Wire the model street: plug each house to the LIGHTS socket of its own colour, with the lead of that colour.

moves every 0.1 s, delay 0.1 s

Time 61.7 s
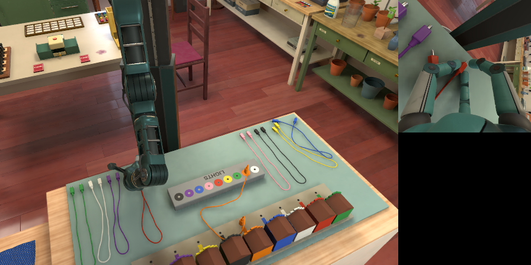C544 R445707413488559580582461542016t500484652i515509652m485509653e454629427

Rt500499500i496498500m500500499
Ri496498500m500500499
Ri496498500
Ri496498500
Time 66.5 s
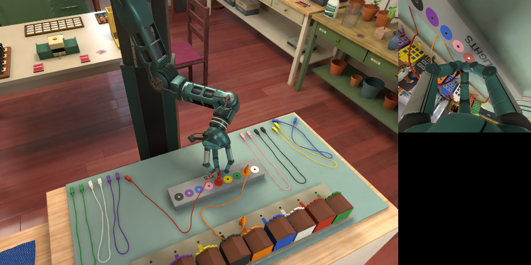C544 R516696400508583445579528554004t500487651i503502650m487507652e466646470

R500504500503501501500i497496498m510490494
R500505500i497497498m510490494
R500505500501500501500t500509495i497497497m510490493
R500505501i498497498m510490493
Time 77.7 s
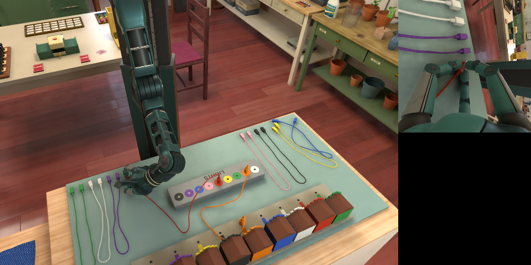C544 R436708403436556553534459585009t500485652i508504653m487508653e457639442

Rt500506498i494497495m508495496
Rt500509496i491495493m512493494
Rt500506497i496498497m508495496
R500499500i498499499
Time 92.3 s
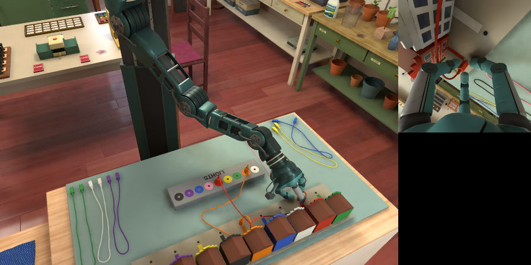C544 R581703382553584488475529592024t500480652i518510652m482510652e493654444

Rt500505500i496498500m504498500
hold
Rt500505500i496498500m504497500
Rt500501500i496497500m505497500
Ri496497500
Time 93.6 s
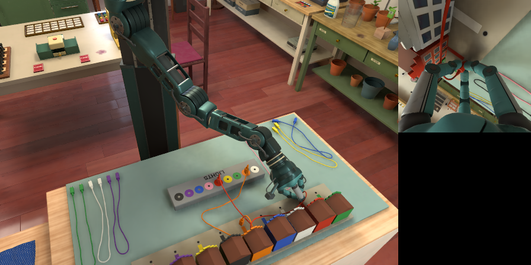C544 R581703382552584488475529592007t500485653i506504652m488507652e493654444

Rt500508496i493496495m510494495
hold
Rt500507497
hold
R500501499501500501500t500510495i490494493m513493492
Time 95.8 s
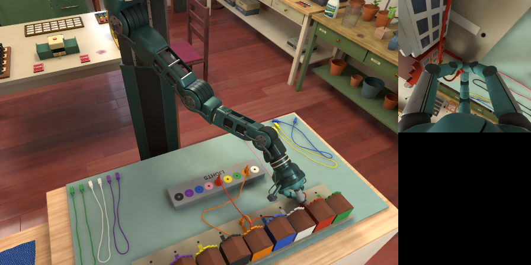C544 R581703382545589495473519594003t500486652i504502650m490506651e499644440

R501510504493500503500
R499511504495500500500
R499511502500500499500
R499511500504500499500
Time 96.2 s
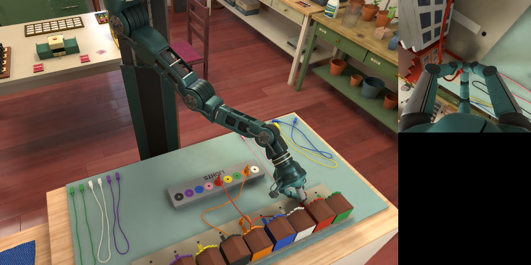C544 R581703382543590488472525593003t500486652i504502650m490506651e499647442

R500510500504500500500
hold
R500510501
hold
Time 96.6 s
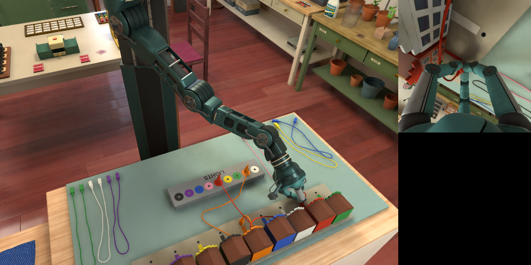C544 R581703382544589492473522594003t500486652i504502650m490506651e499646441

hold
R499511501500500499500
R499511501501500497500
R499511499504500500500
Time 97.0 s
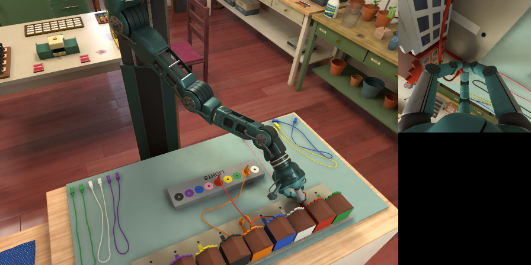C544 R581703382546588491473523593003t500486652i503502650m490506651e498647441

R501510499506500503500
R502510500503500506500
R502510502498500507500
R501511503494500504500
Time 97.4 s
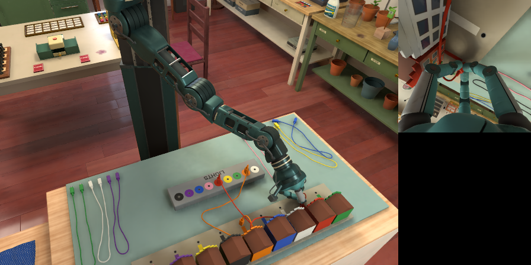C544 R581703382543590494472519594003t500486652i504502650m490506651e499643439

R500511503494500500500
R499511502498500499500
R499511500504500499500
hold
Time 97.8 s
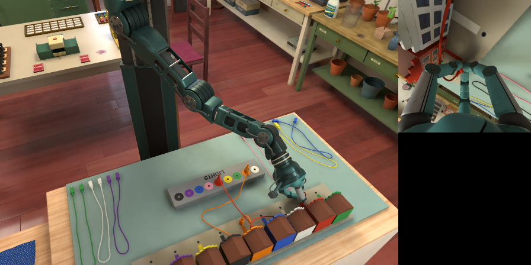C544 R581703382543589489473525593003t500486652i504502650m490506651e499647442

hold
hold
R499511501500500499500
R499511500501500498500
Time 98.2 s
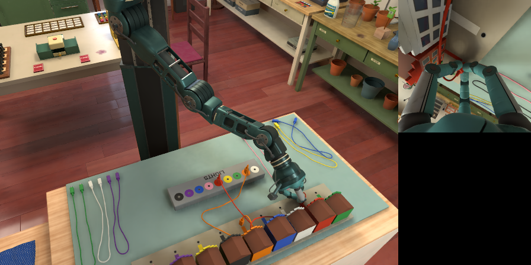C544 R581703382544589491473523594003t500486652i504502650m490506651e498646441

R500511499504500500500
R501510498506500503500
R501510500502500506500e509487495
R502510501498500506500e507495502
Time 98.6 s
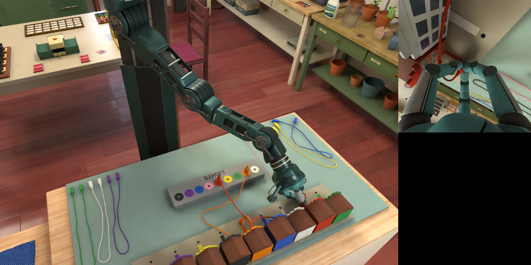C544 R581703381545589495473519594003t500486652i503502650m490506651e499644440

R502511503494500504500
R500511503494500501500
R499512502499500499500
R499511500504500499500
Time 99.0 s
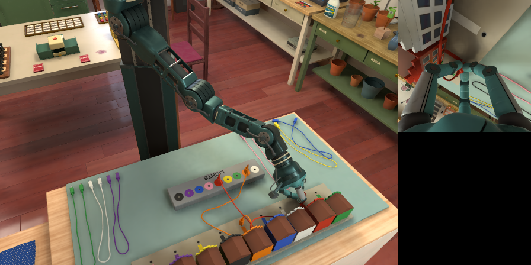C544 R581703382543590488472525593003t500486652i503502650m490506651e499646442

hold
R500511500
hold
hold
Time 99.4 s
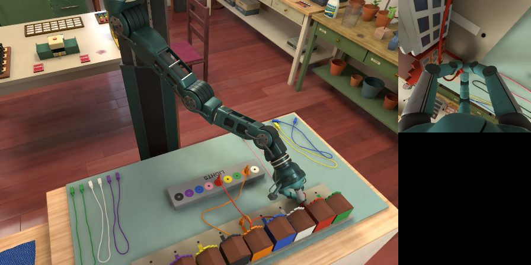C544 R581703382544589491473522594003t500486652i503502650m490506651e498646441

R500504501
R500499502
R500498501
hold
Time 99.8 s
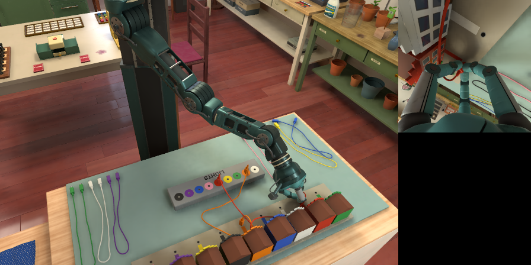C544 R581703382543590492472522594003t500486652i503502650m490506651e498647442

Rt500516491i484491488m520488487
Rt500513494i488493492m516491491
R500499501
Rt500511494i490494493m514492491
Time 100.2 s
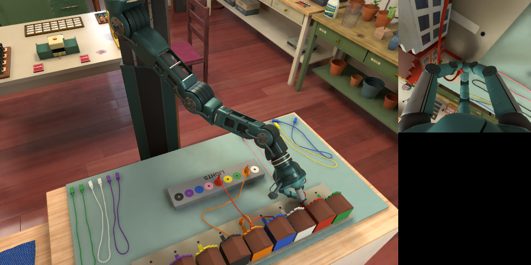C544 R581703382543590492472522594003t500486652i503502650m489506651e498648442

R500501500t500505497i499499498m507496496
Rt500497499i510506501m497502499
Rt500494501i514508503m493504501
R499500499i514508503m493504501
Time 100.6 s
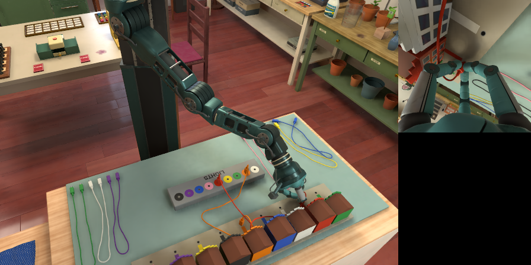C544 R581703382543590492472522594009t500484652i507504650m488507651e498647442

R499499499t500496501i508505502
Rt500499500
R500499500m499500500
hold
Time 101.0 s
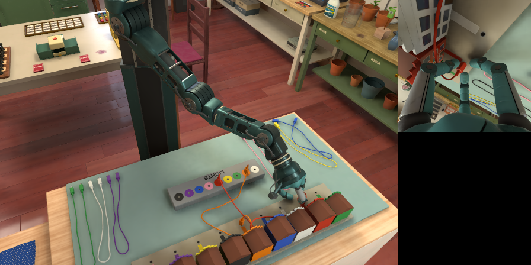C544 R581703382543590492472522594025t500479653i518510653m482510652e498648442

R500499500
hold
hold
R500500500501500496500
R500500499502500493500
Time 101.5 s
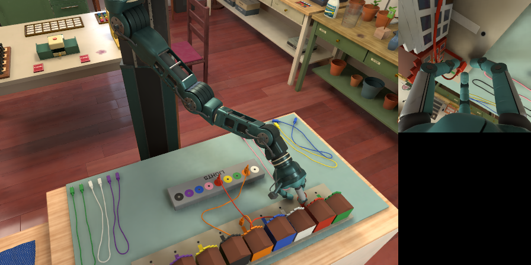C544 R581702382543590492472522594025t500479652i518510653m482510652e498648442

R499501498502500492500
R499500499501501492500
R500500500500501494500
hold
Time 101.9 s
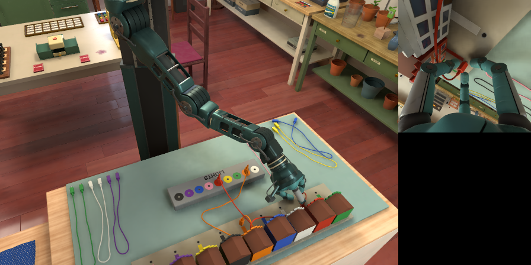C544 R581702381552585494475522594025t500479652i518510653m482510652e494652442

Ri499500500
hold
Rt500503500i497499500m502499500
Rt500505500i496497500m504498500
Rt500505500i495497500
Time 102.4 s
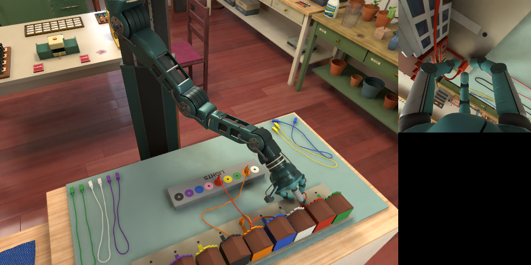C544 R581702382554584493476523594024t500480652i517510653m482510652e493653442

Rt500505500i495497500m504498500
Rt500505500i495497500m504498500
Rt500501500i495497500m504498500
Rt500499500i495497500m500500499
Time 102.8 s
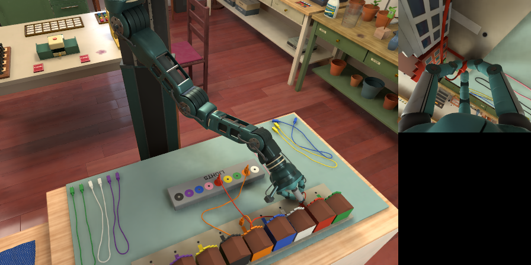C544 R581702382554584493476523594013t500486653i512507653m486508653e493653442

Ri495497499m500500499
Ri495497499
Rt500503499i497498498m503498499
Rt500507497i494497496m507496497
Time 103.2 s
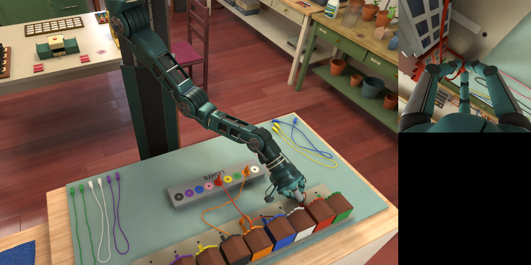C544 R581702382554584493476523594010t500484653i507504653m486508652e493653442

Rt500507497i494496496m508495497
Rt500507497i493496496m508495496
Rt500508496i492495495m509495495
hold
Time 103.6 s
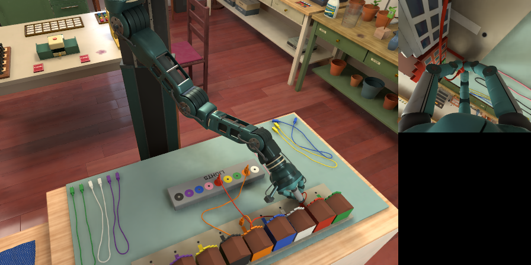C544 R581702382554584493476523594006t500486652i506503652m488507652e493653442

Rm509495495
hold
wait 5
R501499500500499503500t500512494i487492491m514492492
R501499501499499507500t500516492i482489487m519489488
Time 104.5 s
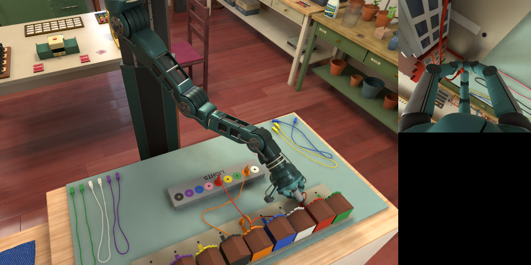C544 R581702382554584493476523594006t500486652i505503652m488507652e494653442

R501499501498500509500t500516491i482489486m520489487
R501500502498500508500t500517491i481489486m521488486
R500502501t500516491i483490487m520489487
R499505501
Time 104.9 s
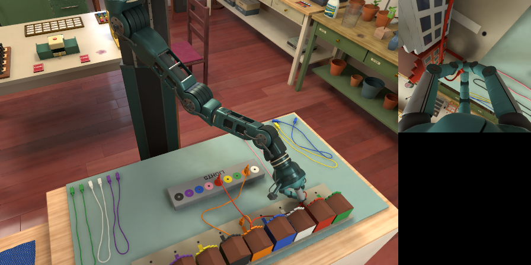C544 R581702382545589492473522594004t500487652i504502651m488507652e497648442

R499507500t500518490i481489485m522487485
R499509501500500499500t500520488i478487482m525486482
R499511501500500498500t500522487i476486480m527484480
R499513500
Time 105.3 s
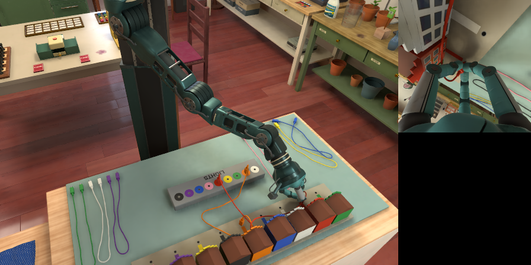C544 R581703382545589491473523593003t500487652i503502650m488507651e498648442

R501513499504500501500
R502512498506500504500
R502512499503500506500
R502512501498500506500
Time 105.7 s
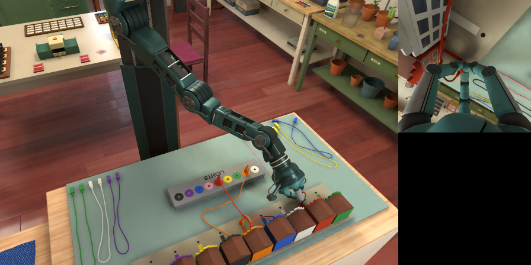C544 R581703382545589494473520594003t500488652i503502650m489507651e499645440

R502513503495500503500
R501513504494500500500
R500513502499500499500
R500513500504500500500
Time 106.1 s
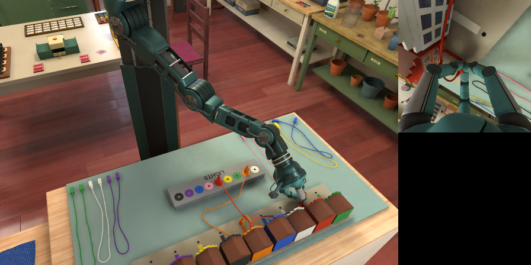C544 R581703382543590488472525593003t500488652i503502650m489507651e499647442

hold
hold
hold
R500513500501500498500
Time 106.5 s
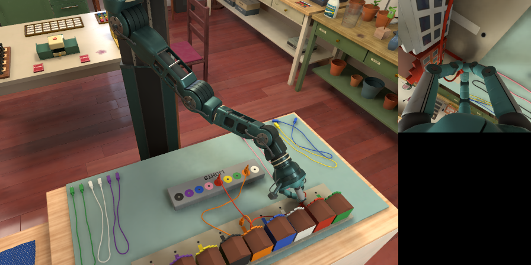C544 R581703382544589491472523593002t500488652i503502650m489507651e499646441

R499513500501500497500
R500513499504500500500
R502513498506500503500
R502512500503500506500
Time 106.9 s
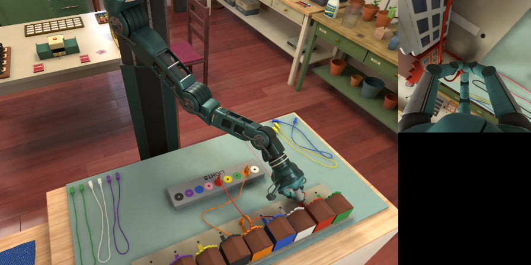C544 R581703382546588492473522594002t500488652i503502650m489507651e497648441

R503513501498500506500
R503513503495500504500
R501514503494500500500
R500513501499500499500
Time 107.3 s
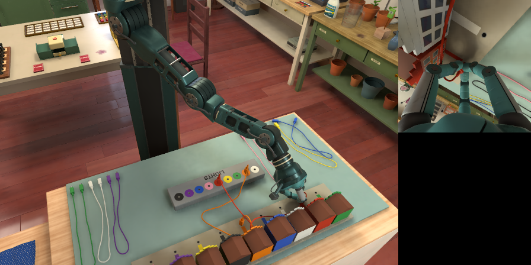C544 R581703382542590491472522593003t500488652i503502650m489507651e500644441

R500511500504500499500
hold
hold
R501510500
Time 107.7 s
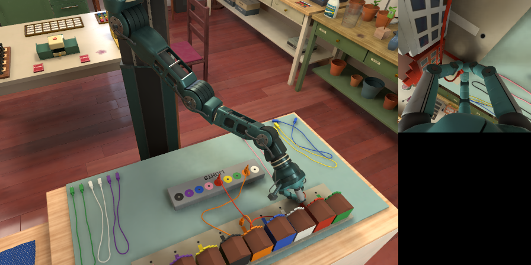C544 R581704382544590491472523593002t500488652i503502650m488507651e499646441

hold
R501509500
R501503500
R501498501
R501497501
hold
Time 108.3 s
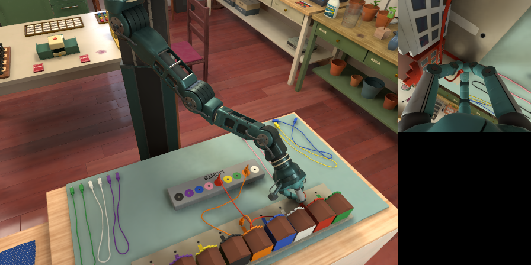C544 R581704382543590492472522593003t500488652i503502650m489507651e498647441

hold
R500498500i477487480
R500499500t500515491i485491487m520489487
Rt500502497i501501497m506497496
R500498500t500493501i513508502m495503501
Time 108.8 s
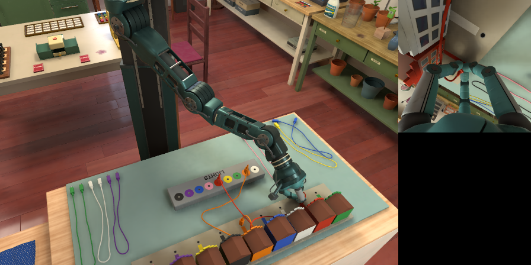C544 R581704382543590492472522594003t500487652i503502650m489507651e498647442

R500497499t500492501i516509503m493504501
R500496499t500493501m493504501
R499498500t500497501i506504502m496502501
Rt500499500i501501500m499500500
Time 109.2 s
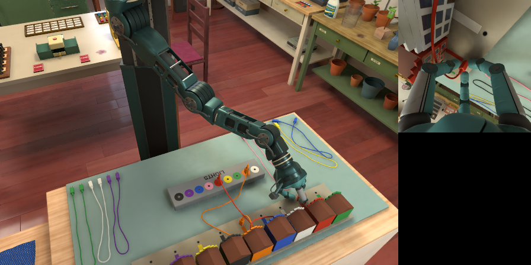C544 R581702382543590492472522593023t500480652i516509652m483510652e498647441

R499500500
hold
Rt500501500
hold
hold
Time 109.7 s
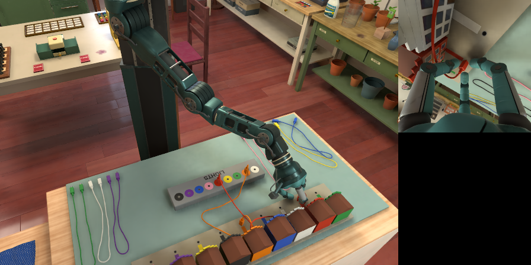C544 R581702382543590492472522594024t500480652i518510652m482510652e498647441

hold
hold
R499501500
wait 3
R498495500
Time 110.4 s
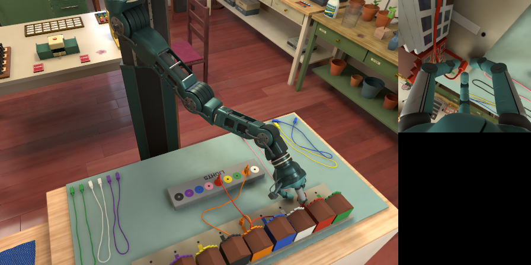C544 R581702382543590492472522594024t500480652i518510652m482510652e498648442

R497489501
R495481501500501500500
R495475501
R495473501500500500500
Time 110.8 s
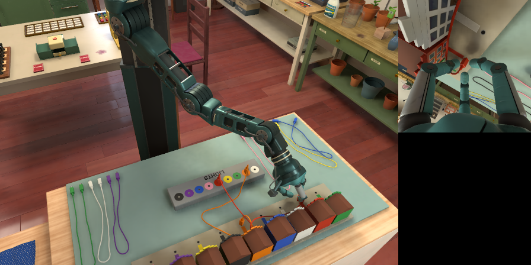C544 R580698382543590491473522594024t500480652i518510652m482510652e497650442

R496473501
R497480501
R498487501
hold
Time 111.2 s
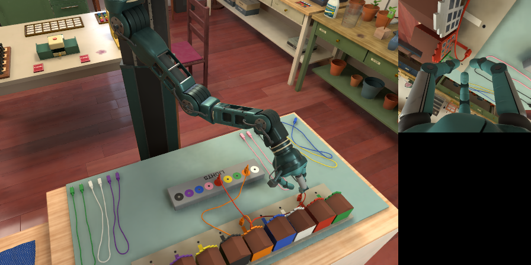C544 R578688382543590491473522594024t500480652i518510652m482510652e496651442

hold
hold
hold
Re500496499
Re499492500
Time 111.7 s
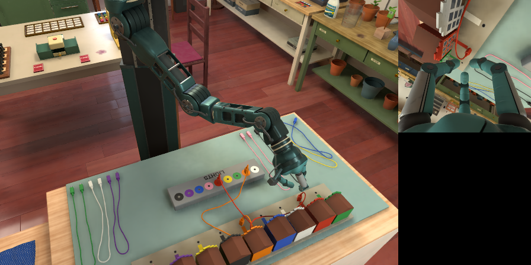C544 R578686382543590491473522594024t500480652i518510652m482510652e496651442

R500501500e498488500
Re498486501
Re498484501
Re498484500
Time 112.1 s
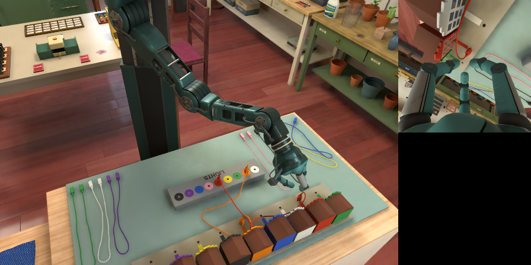C544 R578686382543590492472522594024t500480652i518510652m482510652e495646443

Re499483500
R499500500e499484500
Re500486500
R500499500
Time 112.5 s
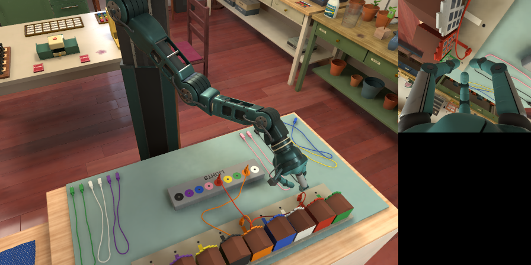C544 R578686382543590492472522594024t500480652i518510652m482510652e495639443

hold
hold
hold
R499498500
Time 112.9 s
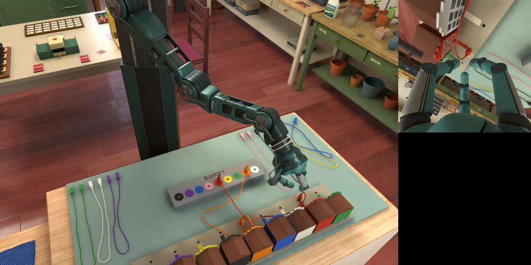C544 R578686382543590492473522594024t500480652i518510652m482510652e495637443

R498491500500500501500
R497481500500500503500
R494469502501502506500
R487463504502504509500
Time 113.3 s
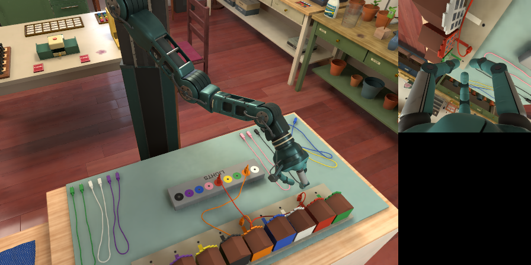C544 R577681382540591491472521594024t500480652i518510652m482510652e495637443

R472468508503505510500
R458479512503506510500
R449491514503507510500
R447497514503507510500
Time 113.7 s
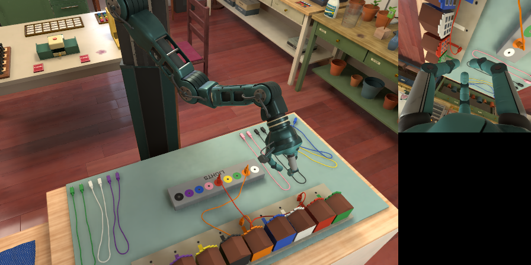C544 R563669386527596492478515596024t500480652i518510652m482510652e494638444

R446501514504508510500
R447502514504508510500
R447502515504508510500
R447503515504508510500
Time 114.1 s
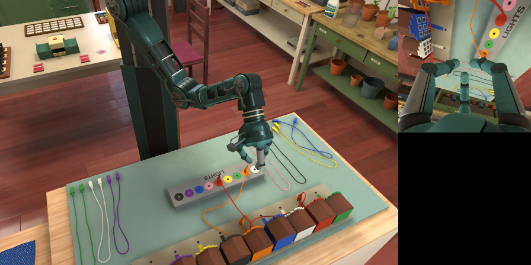C544 R541669392514599494487508599024t500480652i518510652m482510652e487647447

R446503514504508510500
R446503513505508509500
R447504512505509509500
R446505512504509510500
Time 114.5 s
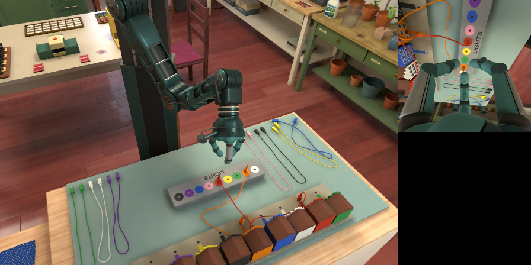C544 R518670398501600499498501600024t500480652i518510652m482510652e479653450

R446507510504509510500
R446509507504509509500
R446512503505510509500
R446515500506510509500
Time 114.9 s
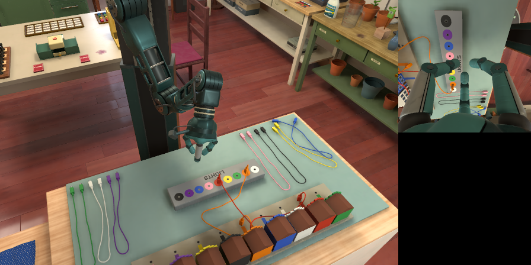C544 R498673401490599504510497599024t500480652i518510652m482510652e471658452

R448517497506510509500
R449518495507511508500
R449519494508511508500
R449519493510512508500
